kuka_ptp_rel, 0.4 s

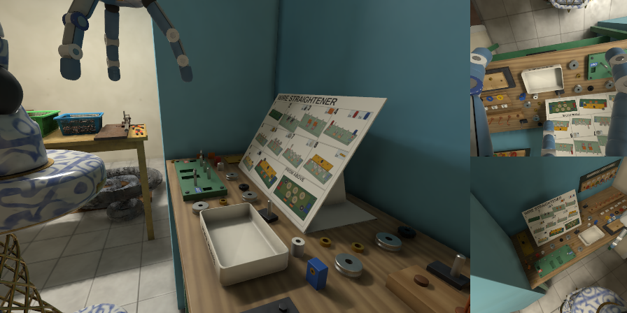R joints 8 3 -23 103 2 75 -92, 384 -178 303, 0 2 -100, 49 87 2, 142, tips 0 -82 147, 71 41 147, -71 41 147. Torso joints 535. Base. Camera 482 -541 280, 15 94 -29, 99 -16 1

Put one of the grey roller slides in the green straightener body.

PTP_REL {A1 -5.96, A2 11.43, A3 -8.73, A4 -2.07, A5 6.17, A6 -8.00, A7 24.60}
